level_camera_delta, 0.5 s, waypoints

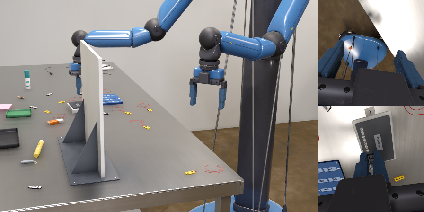R -329 488 1898, -1 100 -8, -94 -3 -35, 12. L 172 424 1504, 0 100 0, -89 0 46, 94. Base. Camera 565, 0 28 96, 100 -1 0

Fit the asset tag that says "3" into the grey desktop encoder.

R500500500500500500488 L500500500 B491478512
